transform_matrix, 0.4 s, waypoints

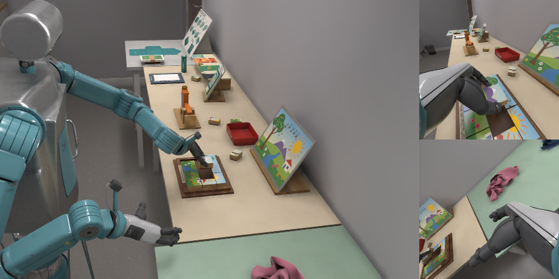R 386 -275 156, 44 82 -37, 71 -56 -41, 96, tips 15 -12 123, 21 106 124, 4 106 125. L 586 136 78, 64 -2 -77, -4 -100 0, 29, tips 15 -16 124, 15 -75 125, 6 -44 63. Base. Camera 319 -1123 842, 20 86 -47, 98 -21 3
right matrix: 0.546 0.714 0.438 0.386 0.080 -0.565 0.821 -0.275 0.834 -0.413 -0.366 0.156; gripper: 0.096; thumb: 0.015 -0.012 0.123; index: 0.021 0.106 0.124; middle: 0.004 0.106 0.125
left matrix: 0.770 -0.042 0.637 0.586 -0.034 -0.999 -0.025 0.136 0.637 -0.002 -0.771 0.078; gripper: 0.029; thumb: 0.015 -0.016 0.124; index: 0.015 -0.075 0.125; middle: 0.006 -0.044 0.063
base: 0.000 0.000 0.000

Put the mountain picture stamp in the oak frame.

right matrix: 0.546 0.714 0.438 0.385 0.080 -0.565 0.821 -0.275 0.834 -0.414 -0.366 0.156
left matrix: 0.775 -0.016 0.632 0.582 -0.012 -1.000 -0.010 0.132 0.632 0.000 -0.775 0.069; gripper: 0.014; thumb: 0.015 -0.032 0.121; index: 0.016 -0.060 0.122; middle: 0.006 -0.045 0.063
